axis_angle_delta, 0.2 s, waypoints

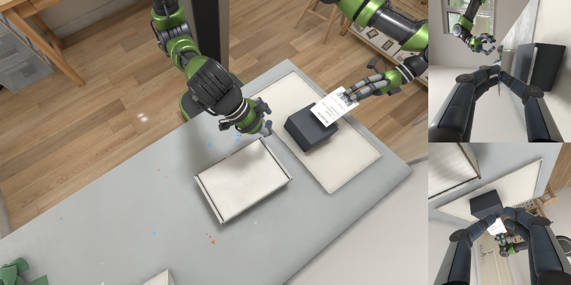R 493 -168 952, 3 65 -76, -94 27 20, 12, tips 0 -15 146, 12 14 146, -12 14 147. L 582 85 933, -27 -96 -8, 2 7 -100, 0, tips 0 6 145, 12 -6 146, -12 -7 146. Base. Camera 667 -433 1497, -34 18 -92, 58 81 -6

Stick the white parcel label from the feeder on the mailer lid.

right position: 0.0 0.0 0.0; gripper: 1.3; thumb: 0.0 0.0 0.0; index: 0.0 0.0 0.0; middle: 0.0 0.0 0.0
left position: -0.1 -0.1 2.7; rotation: -0.71 0.45 -0.54 0.4; gripper: 0.0; thumb: 0.0 -1.2 -0.7; index: 0.0 1.1 -0.5; middle: 0.0 1.1 -0.5
base: 0.0 0.0 0.0
